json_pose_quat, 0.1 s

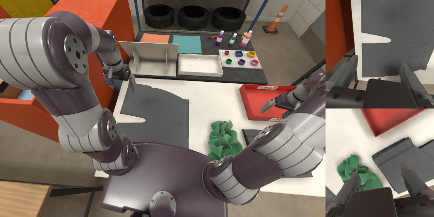R 425 -480 222, 1 0 -100, -15 -99 0, 91. L 356 273 331, 1 0 -100, 0 -100 0, 93. Base. Head 12 60. Camera 6 11 811, 49 10 -87, 20 -98 0
{"right": {"position": [0.425, -0.480, 0.222], "rotation": [0.001, 0.997, -0.073, 0.005], "gripper": 0.091}, "left": {"position": [0.356, 0.273, 0.331], "rotation": [0.002, -1.000, -0.001, -0.003], "gripper": 0.093}, "base": [0.000, 0.000, 0.000], "head": [0.202, 1.049]}

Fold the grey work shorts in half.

{"right": {"position": [0.434, -0.452, 0.214], "rotation": [-0.001, 0.998, -0.064, 0.009], "gripper": 0.088}, "left": {"position": [0.372, 0.280, 0.316], "rotation": [0.001, -1.000, -0.006, -0.010], "gripper": 0.091}, "head": [0.200, 1.048]}
